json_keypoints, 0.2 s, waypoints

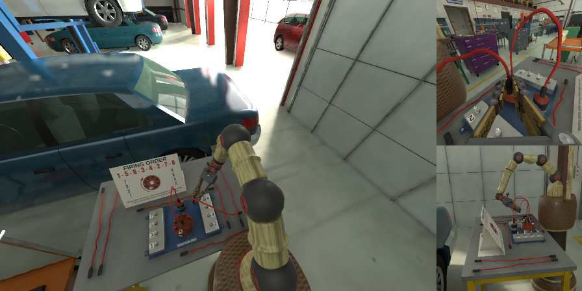R 451 170 188, -59 73 -34, 78 62 -1, 17. Base. Camera 57 165 1013, 66 -23 -71, -32 -95 0
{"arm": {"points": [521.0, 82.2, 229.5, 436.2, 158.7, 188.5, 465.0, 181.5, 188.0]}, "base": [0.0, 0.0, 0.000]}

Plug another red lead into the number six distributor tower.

{"arm": {"points": [491.5, 118.4, 218.6, 413.3, 197.7, 172.8, 428.9, 210.4, 172.6]}, "base": [0.4, -0.4, 0.000]}
